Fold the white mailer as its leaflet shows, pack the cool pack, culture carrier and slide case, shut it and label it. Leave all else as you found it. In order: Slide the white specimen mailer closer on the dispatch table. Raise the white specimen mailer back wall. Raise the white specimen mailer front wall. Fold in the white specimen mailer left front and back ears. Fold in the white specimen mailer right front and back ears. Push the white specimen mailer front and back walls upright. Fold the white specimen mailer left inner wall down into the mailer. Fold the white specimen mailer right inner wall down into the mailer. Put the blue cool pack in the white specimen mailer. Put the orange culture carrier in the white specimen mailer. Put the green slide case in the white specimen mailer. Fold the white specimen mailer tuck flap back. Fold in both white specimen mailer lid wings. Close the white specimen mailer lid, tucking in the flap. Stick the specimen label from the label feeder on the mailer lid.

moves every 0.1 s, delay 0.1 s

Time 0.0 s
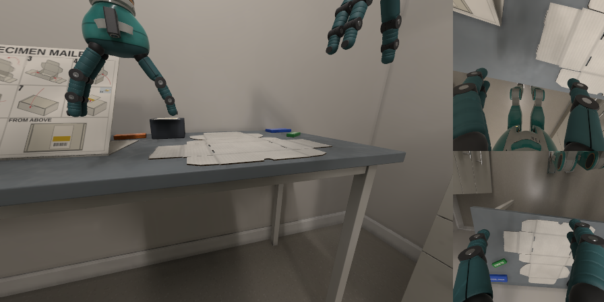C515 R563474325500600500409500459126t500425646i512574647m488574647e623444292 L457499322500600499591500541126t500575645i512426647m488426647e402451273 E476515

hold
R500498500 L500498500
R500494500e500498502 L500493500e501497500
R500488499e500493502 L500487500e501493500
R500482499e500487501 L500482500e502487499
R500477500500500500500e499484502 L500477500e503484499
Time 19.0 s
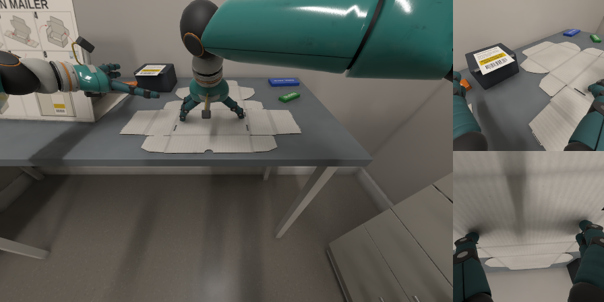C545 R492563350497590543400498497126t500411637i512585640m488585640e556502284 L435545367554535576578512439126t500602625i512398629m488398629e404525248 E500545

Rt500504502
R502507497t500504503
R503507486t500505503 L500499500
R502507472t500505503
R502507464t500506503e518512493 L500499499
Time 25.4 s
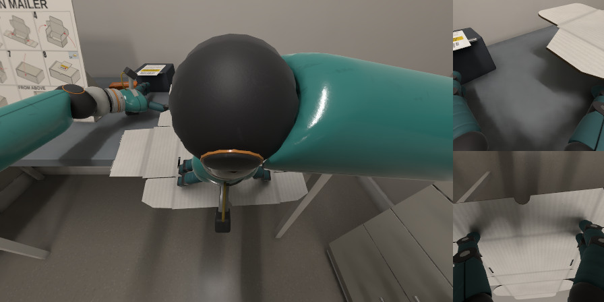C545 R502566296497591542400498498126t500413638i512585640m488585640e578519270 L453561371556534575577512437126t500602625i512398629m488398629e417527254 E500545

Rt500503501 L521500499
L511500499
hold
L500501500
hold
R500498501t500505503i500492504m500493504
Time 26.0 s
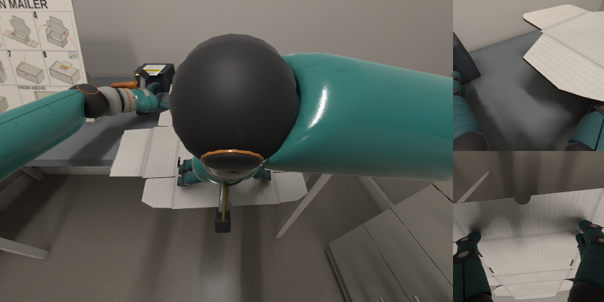C545 R502566296497591542400498498126t500414638i512585640m488585640e578519270 L460561371558534574575512435126t500602625i512398629m488398629e420528255 E500545

R500489503t500510507i500486507m500487507
R500481505i500487506m500487506
R500478507t500510504i500490503m500488503
R502482510502500501500t500510502i500489501m500489501
R508489519509499502500i500489500m500489500
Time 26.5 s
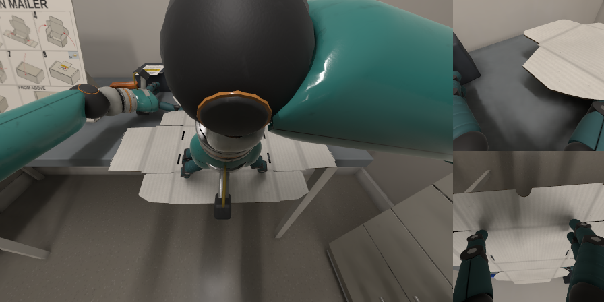C545 R502559298496591542400497498126t500424645i512572646m488572646e577516272 L460561371558534574575512435126t500602625i512398629m488398629e420528255 E500545

R513495526515498502500t500505500i500495500m500495500
R514497529517498503500t500506500i500496500m500497500
R513500526517498503500t500503501i500495501m500496501
R509508517518499503500t500498500i500499500m500499500
R504513508516499503500t500503499
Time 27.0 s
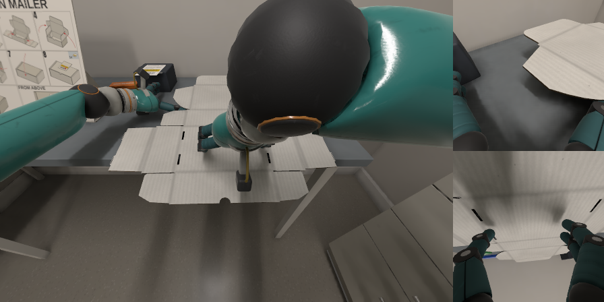C545 R508555312491577563400494493109t500435646i512561647m488561647e587513272 L460561371558534574575512435126t500602625i512398629m488398629e420528255 E500545

R502512502509499501500t500506501i500496501m500496501
R500509500t500519502i500486501m500486501
R499510499t500527501i500479501m500480501
R499512499t500519501i500488501m500490500
R500515499t500508500i500499501m500503500
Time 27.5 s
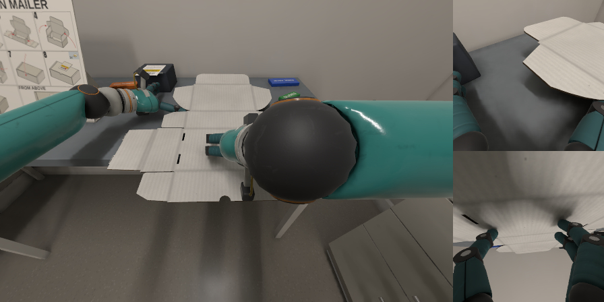C545 R509559314489565575401494491091t500442647i512552647m488549648e589516268 L460561371558534574575512435126t500602626i512398629m488398629e420528255 E500545

R500516499t500497500i500507500m500512500
Rt500496499i500509499m500512499
R500515498t500495499 Lt500501499
R500514498497500500500t500494499m500504499
R501514498i500511500m500503500
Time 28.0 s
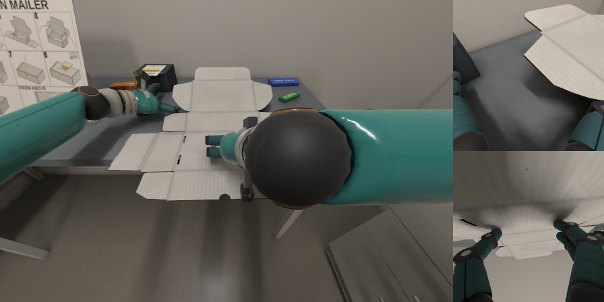C545 R508560315488564576401493491089t500446646i512548647m488557647e589517267 L460561371558534574575513435126t500602626i512398629m488398629e421528255 E500545

Rt500495500m500502500
R502513498t500495500
R502512498i500508500
R502510498
Lt500502499
Ri500506499
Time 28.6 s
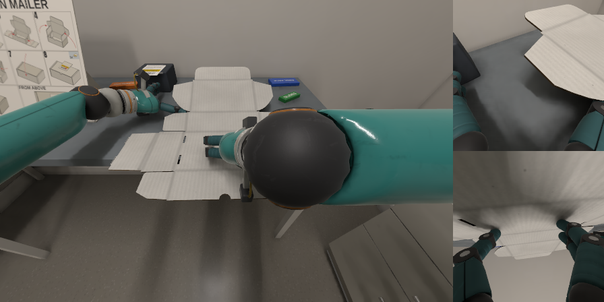C545 R508560314488565575401494490095t500444646i512554647m488559647e589517267 L460561371558534574575513435126t500602626i512398629m488398629e421528255 E500545

hold
Rt500495500
L501497499497502500500
L506490496494507503500t500500499
L510484493492512505500t500500499
L512482490495515505500
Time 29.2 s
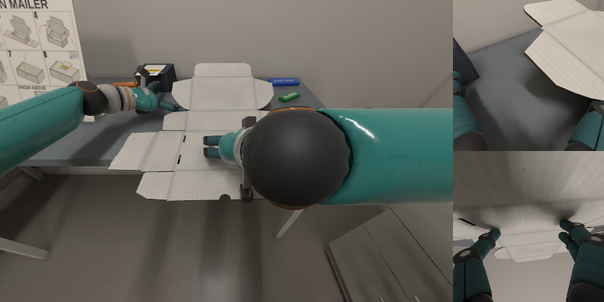C545 R508560314489565575401494490098t500444646i512558647m488559647e589517268 L461559370560537571572513432126t500602626i512398629m488398629e418527256 E500545

L513482489500516505500
L513482489504516505500t500503497
L513482490507515505500
L512485492509514505500t500503497
L512487493509514505500
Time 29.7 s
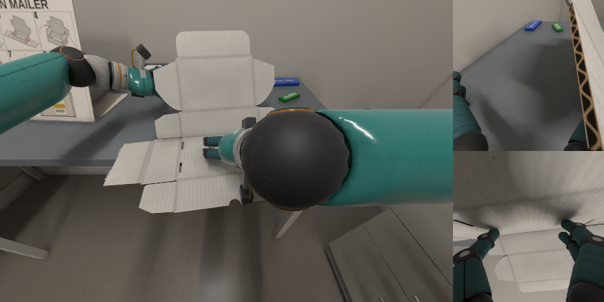C545 R508560314489565575401495490101t500442646i512560646m488559647e589517268 L468549365574542553548523415126t500601627i512398629m488398629e414522260 E500545

L512487493510514505500t500504496
L513487493510514506500
L513488492510513505500t500505495
L512489491510513505500
L513490489510514505500t500506494
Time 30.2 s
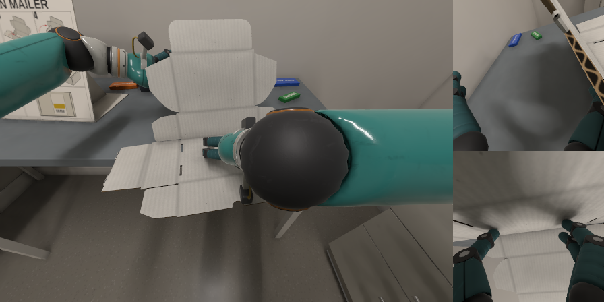C545 R508560314489565575401495490102t500442646i512561646m488559647e589517268 L475542360582541541521544413126t500600627i512398629m488398629e414519263 E500545

L513491487510514505500
L513493484510513506500t500507494
L513495482509513506500t500507493
L513497480509513506500
L514499479510513506500t500506493e494499498
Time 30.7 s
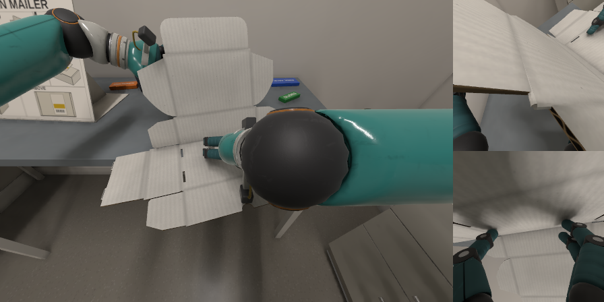C545 R508560314489565575401495490104t500439646i512561646m488559647e589517268 L482537352586543527493562422126t500601626i512398629m488398629e414518264 E500545

L513504476509513508500
L511507477508511508500t500507493
L507505487
hold
Lt500507493
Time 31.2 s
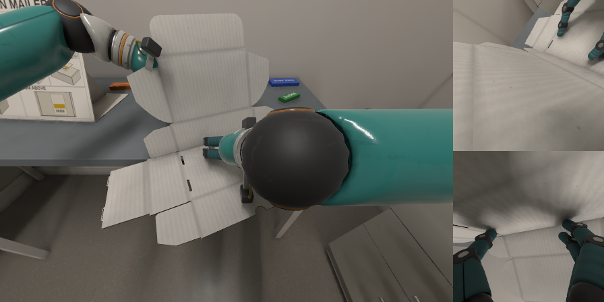C545 R508561314489565575401495490106t500438645i512562646m488559647e589517268 L488538340585550516470571436126t500601626i512398629m488398629e411518263 E500545

L500500501500500500500
hold
hold
hold
L493497516494492495500t500503496i500502501m500502501
